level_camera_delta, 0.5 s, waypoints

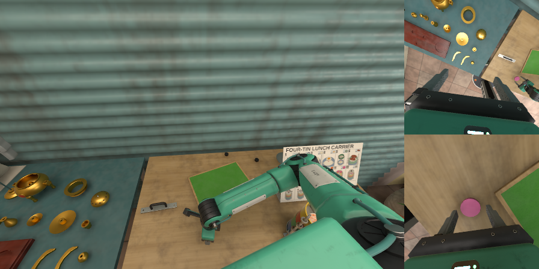R 28 758 229, 0 100 0, 12 -1 99, 68. L -547 288 241, 0 100 0, 94 0 34, 110. Base. Head -20 40. Camera 790, 0 65 76, 100 0 0

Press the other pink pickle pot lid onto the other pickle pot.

R500520498 L500500500 B500500500 E500500
